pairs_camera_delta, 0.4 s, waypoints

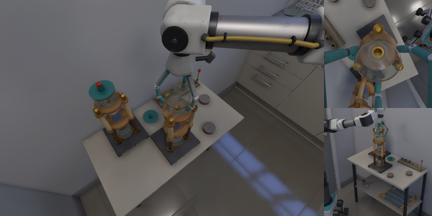R 58 -32 560, 4 57 82, -40 76 -51, 87, tips 0 -49 199, 43 25 200, -44 25 200. Base. Camera 835, -4 -56 -83

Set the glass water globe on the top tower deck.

position x=+0 y=+2 z=+3 rotation rx=+0.7 ry=+0.0 rz=-0.1 grip=-7 thumb thumb_x=+0 thumb_y=+0 thumb_z=+0 index index_x=+0 index_y=-1 index_z=+0 middle middle_x=+0 middle_y=-1 middle_z=+0 | base forward=+0 left=+0 turn_left=+0.0
